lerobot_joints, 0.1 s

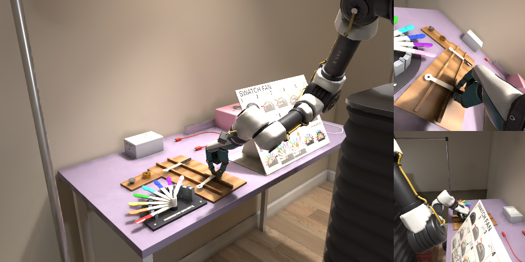R joints -24 27 108 -16 -84 94, 255 -460 36, 1 -5 -100, 16 -99 5, 2, tips 15 33 124, 16 58 125, 6 44 72, -10 41 63, -21 39 57. Torso joints 444. Base. Camera 858 232 508, -57 -75 -34, -79 61 -1
{"j1.pos": -24.3, "j2.pos": 27.0, "j3.pos": 108.4, "j4.pos": -15.6, "j5.pos": -83.5, "j6.pos": 94.3, "grip.pos": 3, "thumb_x.pos": 14.8, "thumb_y.pos": 33.4, "thumb_z.pos": 123.9, "index_x.pos": 15.8, "index_y.pos": 57.6, "index_z.pos": 125.4, "middle_x.pos": 6.2, "middle_y.pos": 44.0, "middle_z.pos": 71.6, "ring_x.pos": -9.7, "ring_y.pos": 40.6, "ring_z.pos": 63.0, "little_x.pos": -21.4, "little_y.pos": 39.2, "little_z.pos": 57.4, "t1.pos": 444.1, "forward.pos": 0.0, "left.pos": 0.0, "turn_left.pos": 0.0}

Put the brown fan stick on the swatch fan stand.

{"j1.pos": -23.7, "j2.pos": 28.5, "j3.pos": 112.8, "j4.pos": -15.1, "j5.pos": -88.9, "j6.pos": 92.2, "grip.pos": 0, "thumb_x.pos": 15.0, "thumb_y.pos": 35.6, "thumb_z.pos": 123.2, "index_x.pos": 15.7, "index_y.pos": 55.7, "index_z.pos": 124.8, "middle_x.pos": 6.1, "middle_y.pos": 43.8, "middle_z.pos": 71.2, "ring_x.pos": -9.8, "ring_y.pos": 40.6, "ring_z.pos": 62.5, "little_x.pos": -21.1, "little_y.pos": 39.1, "little_z.pos": 57.3, "t1.pos": 444.1, "forward.pos": 0.0, "left.pos": 0.0, "turn_left.pos": 0.0}
